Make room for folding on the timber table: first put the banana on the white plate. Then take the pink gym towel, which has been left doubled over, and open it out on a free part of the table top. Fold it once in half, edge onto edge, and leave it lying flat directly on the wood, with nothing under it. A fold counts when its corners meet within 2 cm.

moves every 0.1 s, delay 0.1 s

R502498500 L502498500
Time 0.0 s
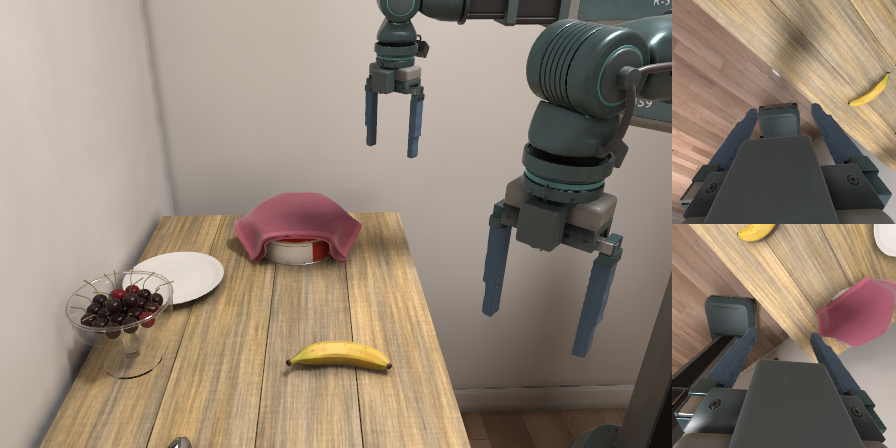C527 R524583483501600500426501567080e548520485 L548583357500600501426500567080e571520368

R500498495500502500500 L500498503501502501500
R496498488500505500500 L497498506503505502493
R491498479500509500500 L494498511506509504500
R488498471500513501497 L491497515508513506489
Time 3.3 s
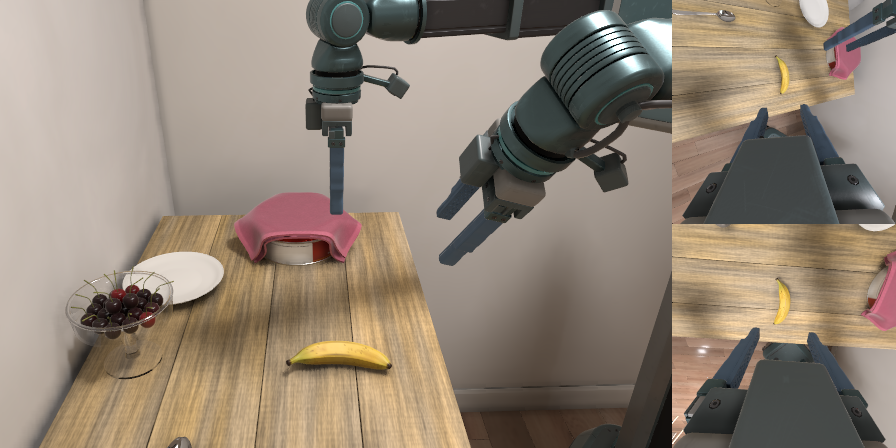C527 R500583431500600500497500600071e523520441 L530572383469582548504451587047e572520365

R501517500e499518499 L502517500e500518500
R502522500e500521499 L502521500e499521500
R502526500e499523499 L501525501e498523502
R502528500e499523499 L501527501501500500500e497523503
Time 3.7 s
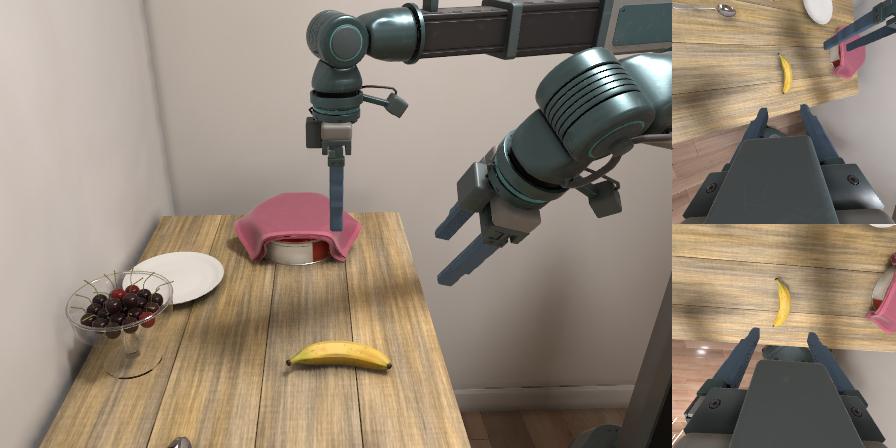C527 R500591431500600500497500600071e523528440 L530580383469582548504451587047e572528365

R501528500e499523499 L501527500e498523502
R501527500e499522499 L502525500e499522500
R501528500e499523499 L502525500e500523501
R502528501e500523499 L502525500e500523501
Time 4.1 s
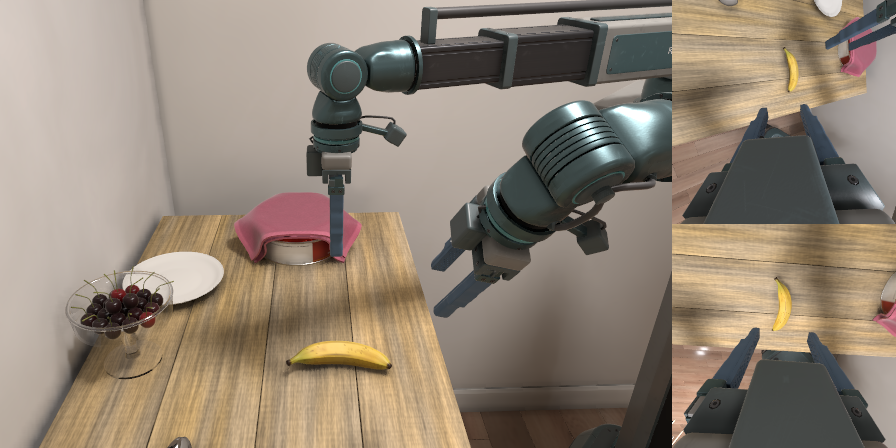C527 R500601431500600500497500600071e523538440 L530590383470583547504451587047e571538365

R502527501e500522499 L501525500e500522500
R501527500e499522499 L501524500e500522500
R501527500e499523499 L501524500e500523500
R501528500e499523499 L502526500e500523501
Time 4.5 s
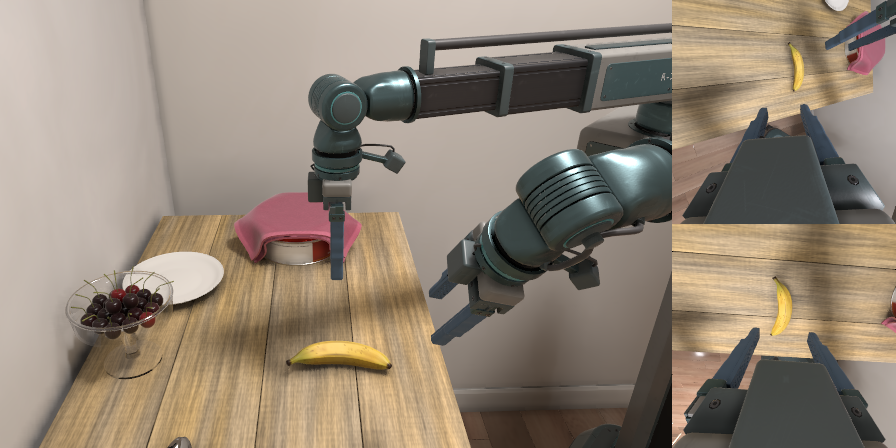C527 R500611431500600500497500600071e523548440 L530600383470583548504451587047e571548365

R502528500e499523499 L502525500e500523501
R501527500e499522499 L501524500e500522500
R501527500e499523499 L501525500e500523500
R501527500e499523499 L502525500e500523501
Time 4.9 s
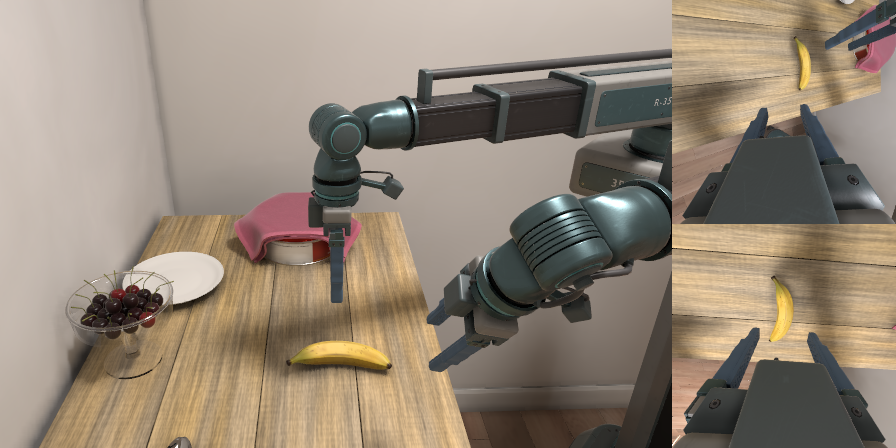C527 R500621431500600500497500600071e523558440 L530610383470583548504451587047e571558365

R502528500e500522499 L502525500e500522501
R502527500e500523499 L501525500e500523501
R501527500e499523499 L501525500e500523500
R501526501e499523499 L501524500e500523500
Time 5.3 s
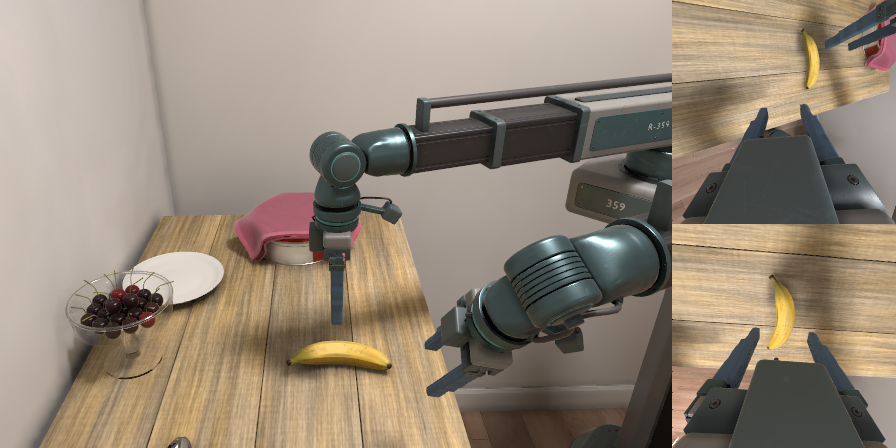C527 R500631431500600500497500600071e523568440 L530620383470583547504451587047e571568365

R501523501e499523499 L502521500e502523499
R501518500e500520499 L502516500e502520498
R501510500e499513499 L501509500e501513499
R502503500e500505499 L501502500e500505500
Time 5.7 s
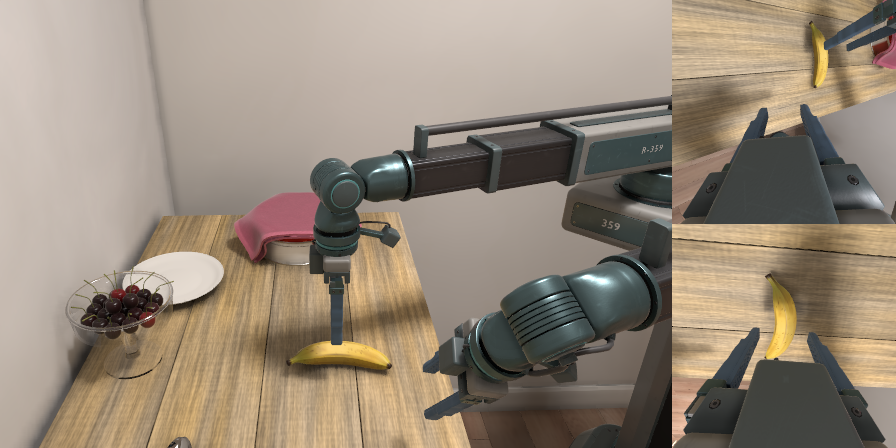C527 R500641431500600500497500600071e523577440 L530629383469582549504450587047e572577365

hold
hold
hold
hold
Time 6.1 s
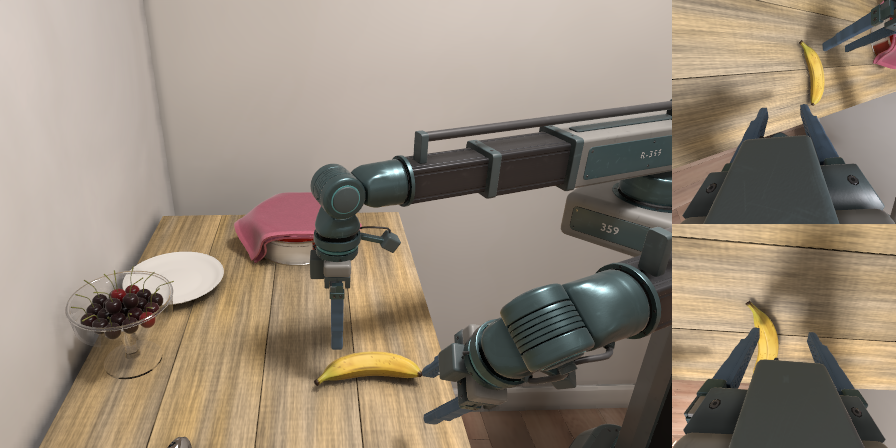C527 R500642431500600500497500600071e523579440 L530630383469582549504450586047e572579365

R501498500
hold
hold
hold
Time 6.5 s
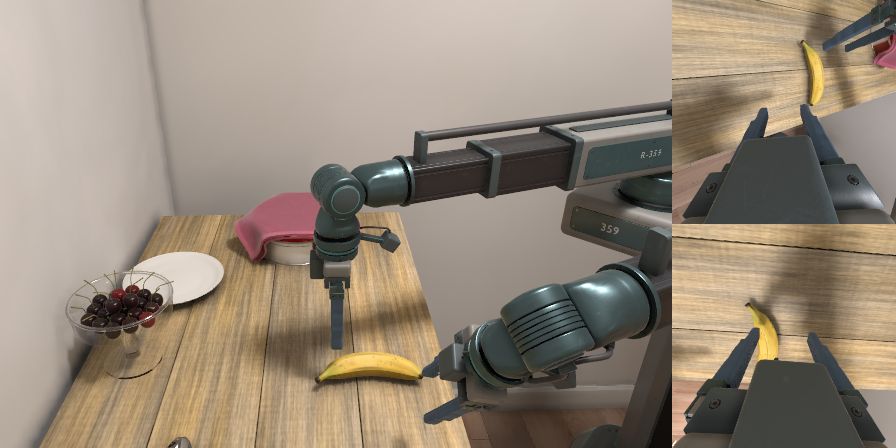C527 R500642431500600500497500600071e523579440 L530630383469582549504450586047e572579365

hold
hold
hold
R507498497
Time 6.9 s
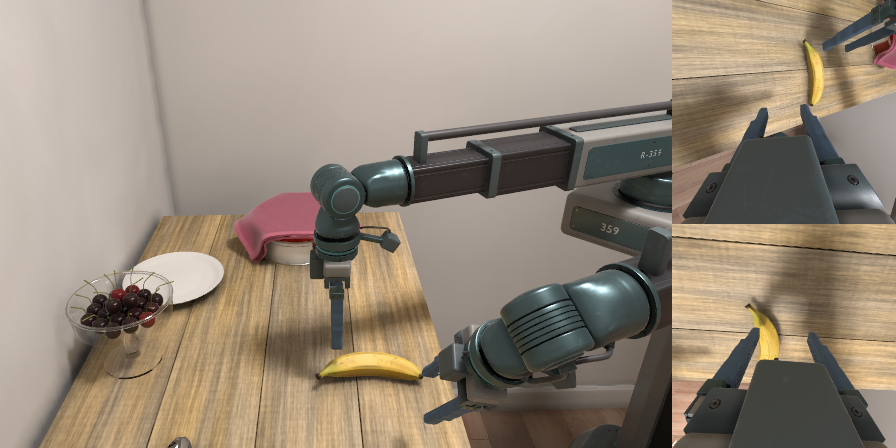C527 R500642431500600500497500600071e523579440 L530630383469582549504450586047e572579365

R515498494
R524498490
R529498487
R527498488
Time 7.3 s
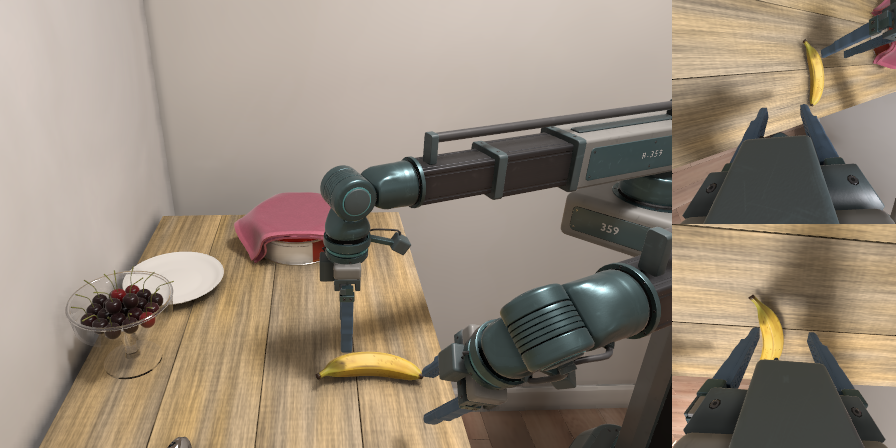C527 R506642429500600500497500600071e528579439 L530630383469582549504450586047e572579365

R520498491
R511498495
hold
hold
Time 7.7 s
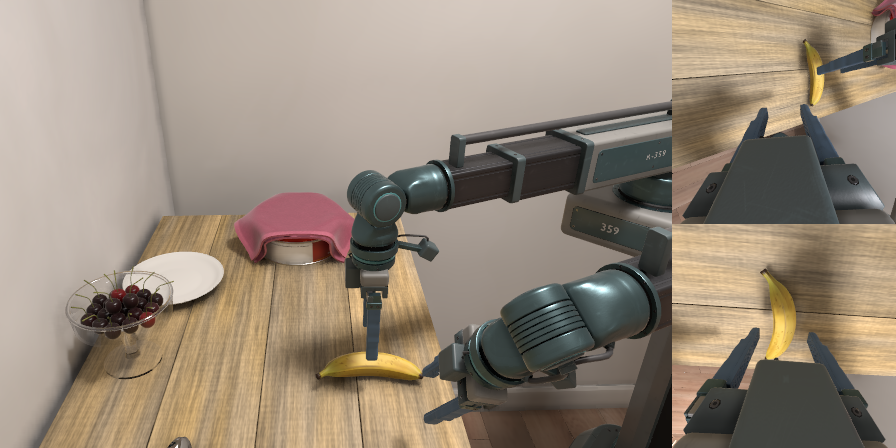C527 R514642425500600500497500600071e536579436 L530630383469582549504450586047e572579365

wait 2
L501499500
R501503500e499505499 L501503500e500505501
R501511500e499513499 L501512501e500513501
R501520500e499520499 L501520500e500520501
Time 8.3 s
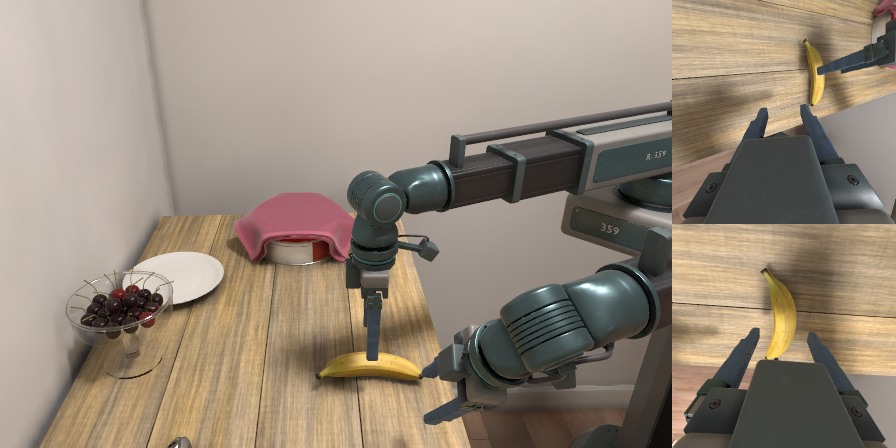C527 R514642425500600500497500600071e536579436 L530631383469582549504450586047e572579365

R501525500e499523499 L501525500e499523502
R501526500e499523499 L501526500e499523502
R501524501e499523499 L501523501e500523501
R501518501e500520499 L501517500e502520499
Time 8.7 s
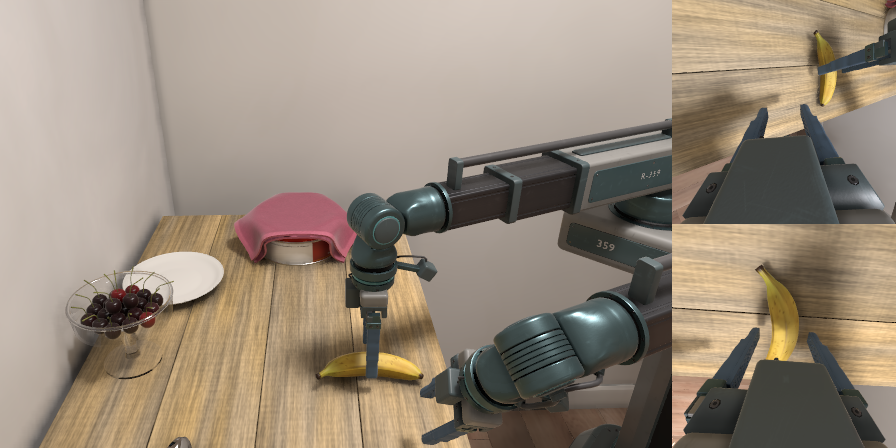C527 R514652425500600500497500600071e536589436 L530641383470582548504451587047e571589365

hold
R501500500 L502500500
hold
hold
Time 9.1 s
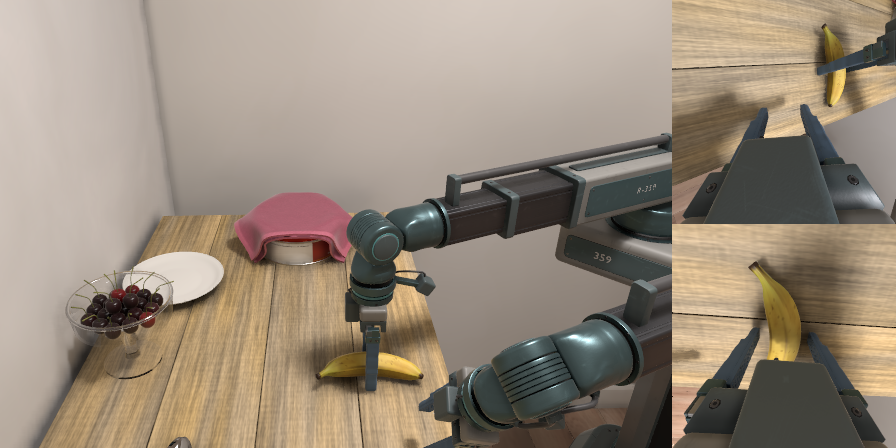C527 R514657425500600500497500600071e536594436 L530645383469582549504450586047e572594365

hold
R501498500500500500479
hold
hold
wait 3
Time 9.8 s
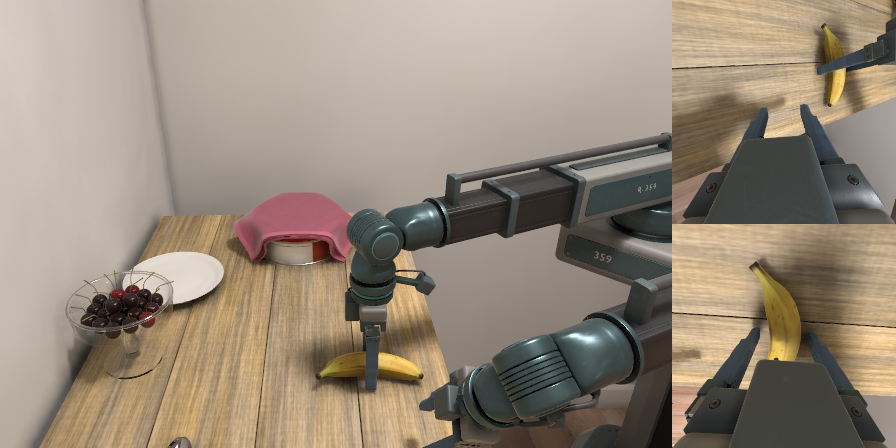C527 R514657425500600500497500600064e536594436 L530645383469582549504450587047e572594365

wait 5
R501498500500500500497
hold
hold
hold
hold
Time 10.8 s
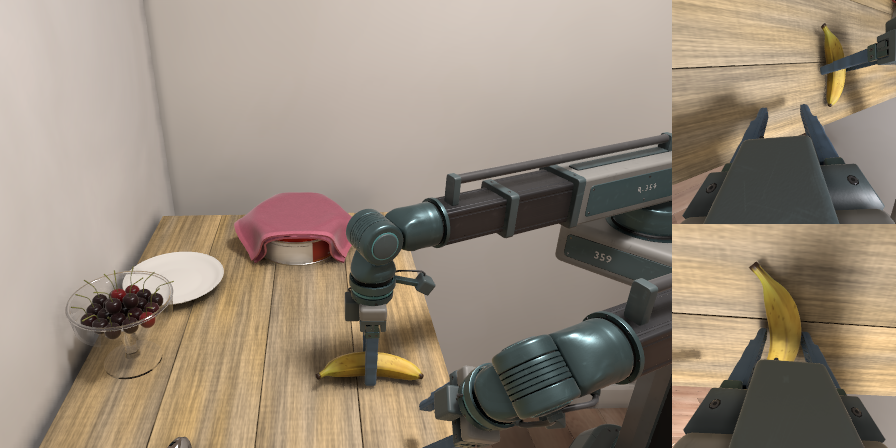C527 R514657425500600500497500600047e536594436 L530645383469582549504450587047e572594365

R501498500500500500497
hold
R501498500500500500497
hold
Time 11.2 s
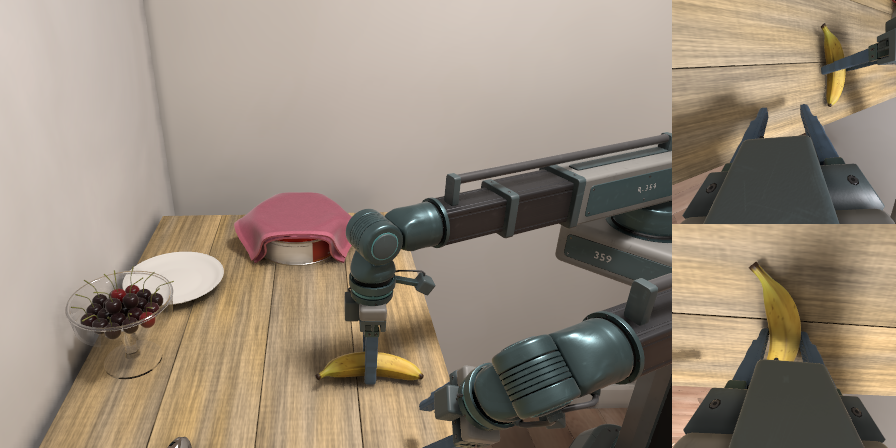C527 R514657425500600500497500600042e536594436 L530645383469582549504450587047e572594365

R502498500500500501497
hold
R501498500500500500497
R501498501500500500497
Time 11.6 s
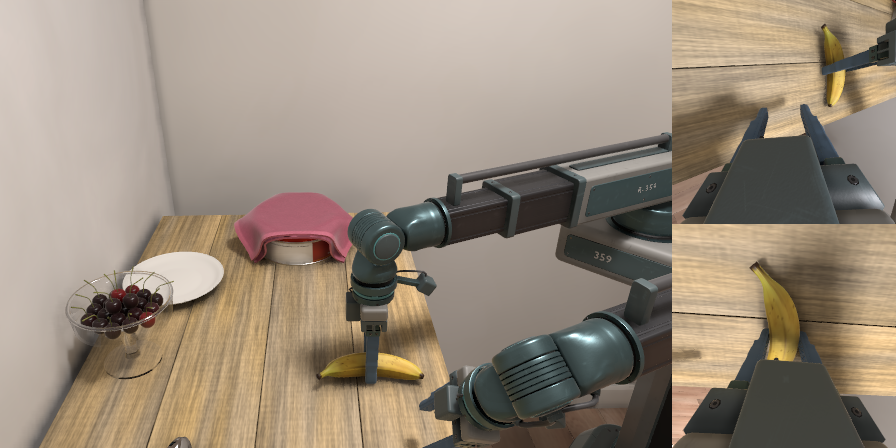C527 R514657425500600500497500600040e536594436 L530645383469582549504450587047e572594365

R501498501500500500497
R501498501500500500497
R501498500500500500497
hold
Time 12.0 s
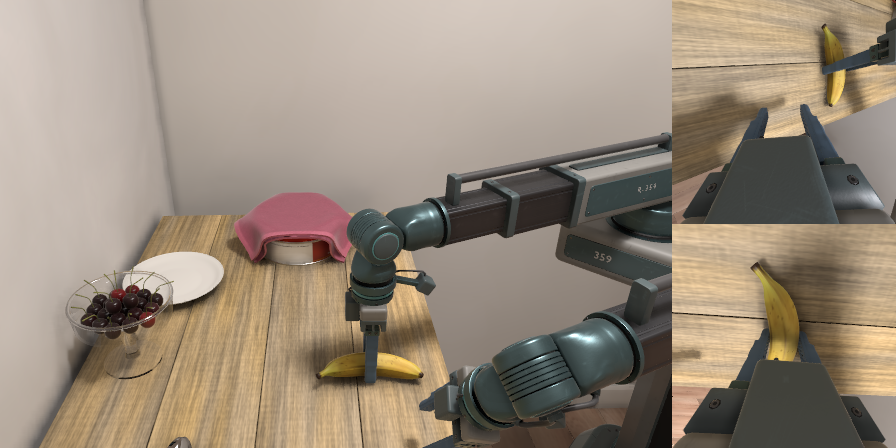C527 R514657425500600500497500600039e536594436 L530645383469582549504450587047e572594365

R501498500500500500497
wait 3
R501496500500500500497 L501496500
R501489500e500491499 L501489500e500491500
R502481500e500483499 L501481500e500483500
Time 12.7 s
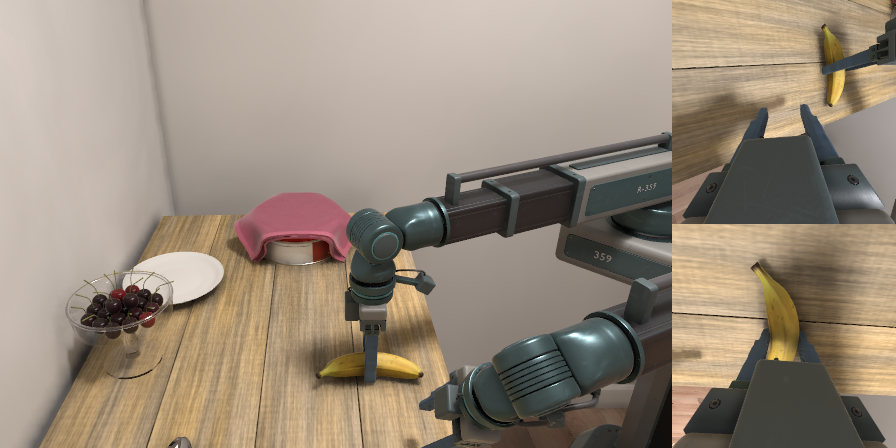C527 R514656425500600500497500600039e536593436 L530645383469582549504450586047e572593365

R502474500e501479500 L501474500e501479499
R501472500e500477500 L501473500e501477499
R501475500e500478500 L502476500e500478501
R501482500e500485500 L502484500e500485501
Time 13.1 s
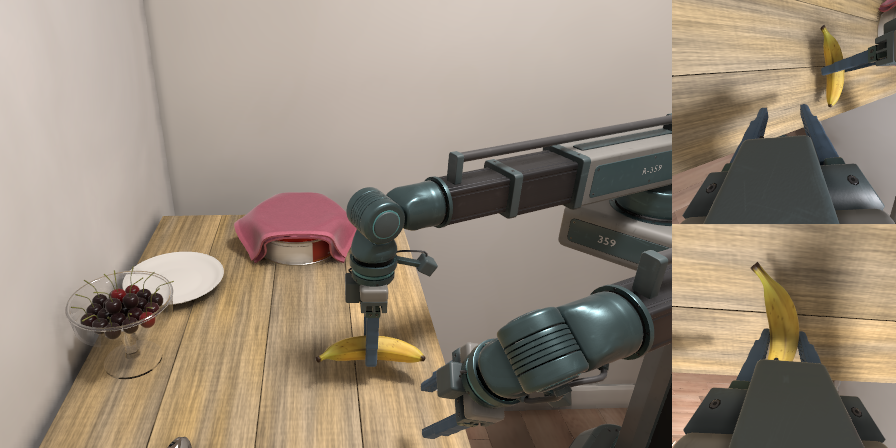C527 R514647425500600500497500600039e536585436 L530635383469581549504450586047e572585364

hold
hold
hold
L501498501
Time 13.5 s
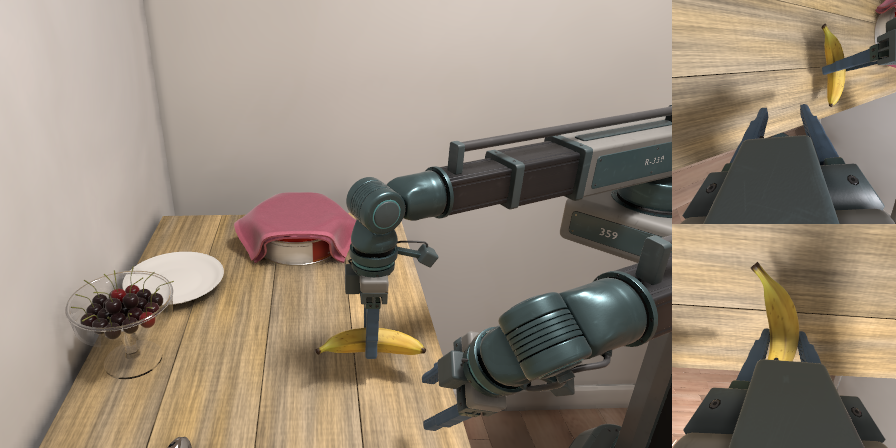C527 R514644425500600500497500600039e536581436 L530633383469582549504450587047e572581365

hold
R498498503500499501500 L501498502
R490498509500495501500 L501499504499502502500
R479498517500490502500 L500499508498505503500
R467498525501485502500 L499498513498507504500
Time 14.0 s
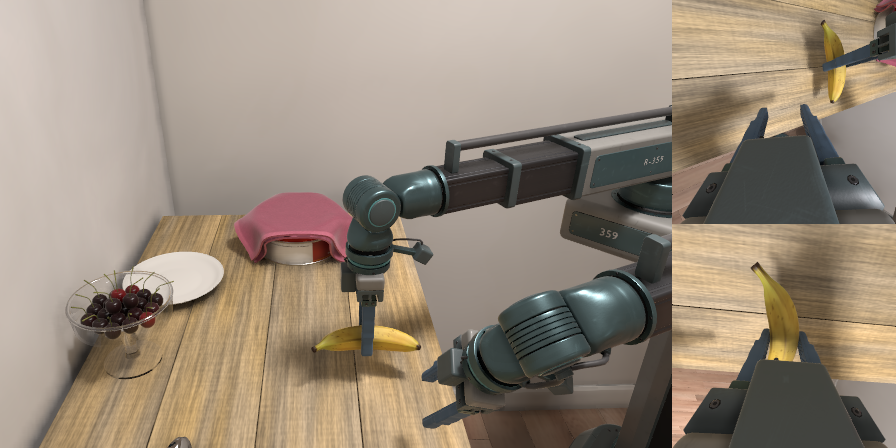C527 R511644427499600500492500600039e535581437 L530633384469582548507451587047e572581365

R459498530501482503500 L499498516498509504500
R456497533501481503500 L499498518497509505500
R457497533501480503500 L499498517497509505500
R457497533502480503500 L499498517497510505500
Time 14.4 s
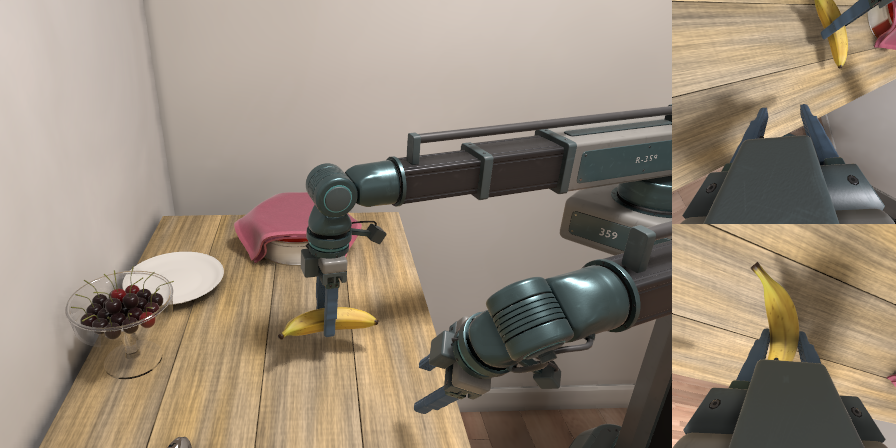C527 R493644439496600500467498594039e521581446 L529633391470582549520455587047e571581370

R457498532502480504500 L498499516497510505500
R457498532502481504500 L499498517498509505500
R458497531502481503500 L499498516498509505500
R458496531502480503500 L499498517497509505500
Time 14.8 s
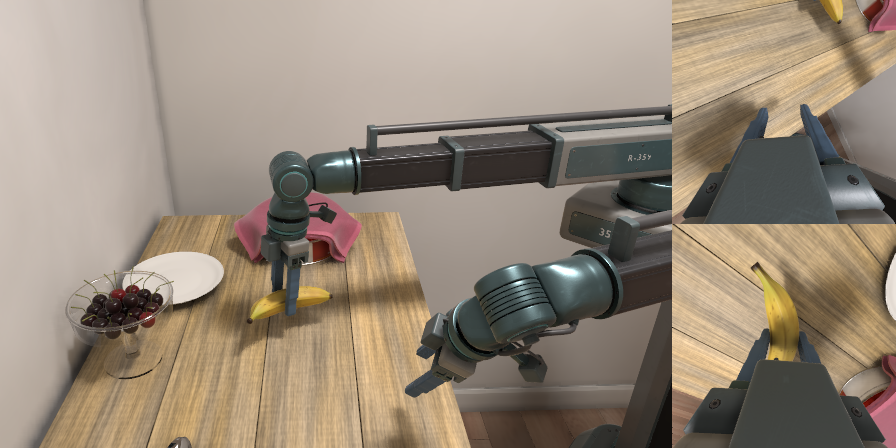C527 R474644453491600500442494581039e506581457 L528633398471582550535461585047e569581376

R459496530503480504500 L498498518497509505500
R460496530503481504500 L498498518498509505500
R460497528503481503500 L498498519498509504500
R461497527503481503500 L497498520498509504500
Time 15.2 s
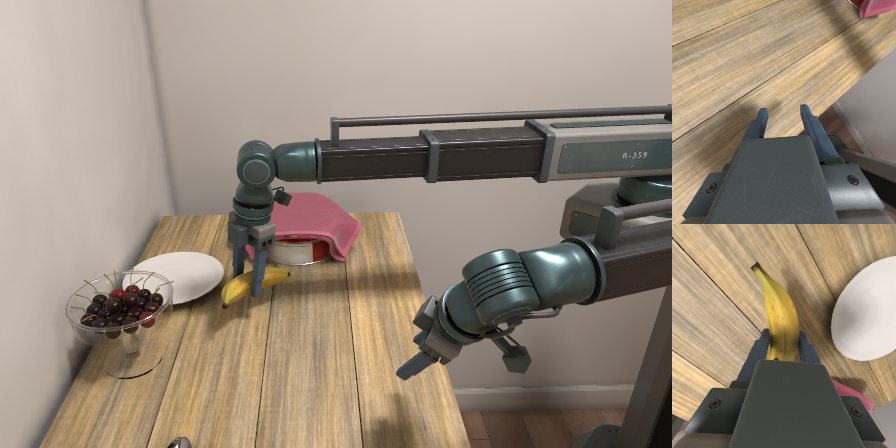C527 R456644465486599500421489561039e491581467 L526633405472582550549467581047e568581382

R462496525503480504500 L497498521498509505500
R463496523503480504500 L497498522498509505500
R464495523504481504500 L497498522498509504500
R464496523504481504500 L495498522498509504500
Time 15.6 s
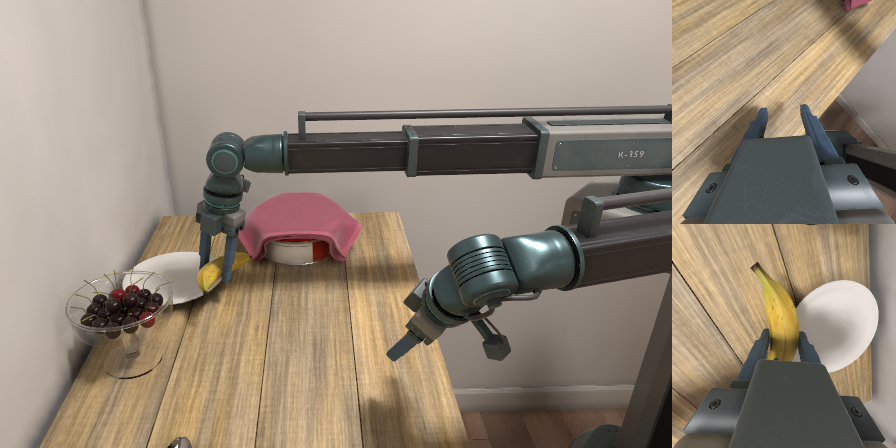C527 R439643475481598500408483535039e477581477 L524633414474582551561473574047e565581389

R465495523504481504500 L495498523498509505500
R464495522504481504500 L496498523498509505500
R467495519505483503500 L497498521499508504500
R474496516504486503500 L497498516499506503500
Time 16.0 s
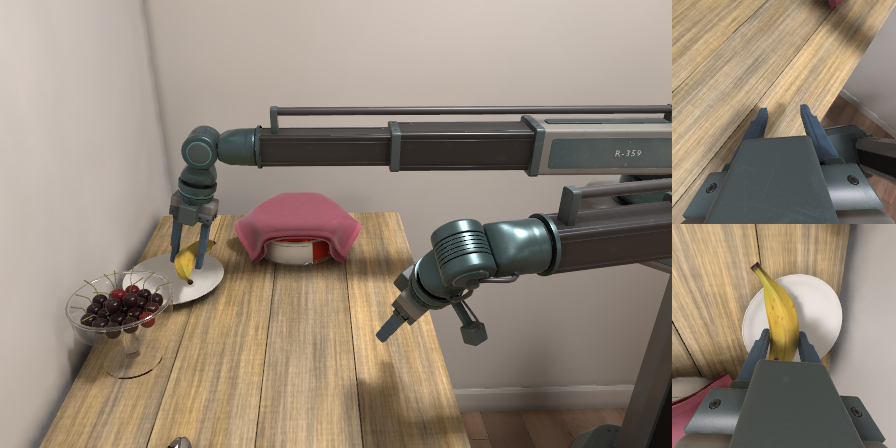C527 R423643485476597500403476508039e465581485 L522633424476582552572479566047e562581397

R483496511502491502500 L498498511499504502500
R494496505501496501500 L500497506
R500496501 L501497501500501501500
hold
